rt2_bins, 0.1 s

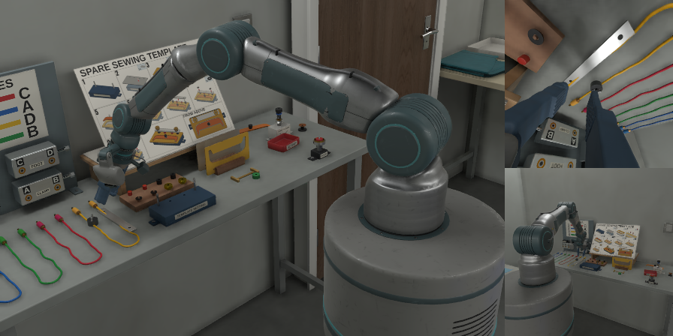R 731 400 72, 25 37 -90, -67 73 11, 35. Camera -683 747 832, 78 -45 -44, -52 -86 -4

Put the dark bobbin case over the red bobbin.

0 128 140 124 128 128 131 155
